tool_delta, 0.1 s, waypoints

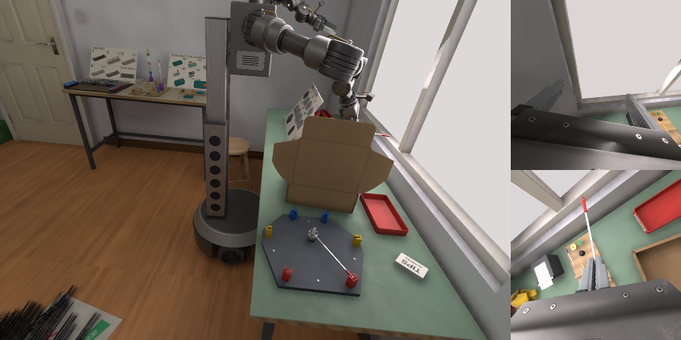R 464 389 1026, 52 85 2, -32 22 -92, 3. L 460 56 1691, 92 34 -18, -26 21 -94, 110. Base. Camera 1395, 4 52 85, 100 -7 0

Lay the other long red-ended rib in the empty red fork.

R587555443502509527497 L500500500
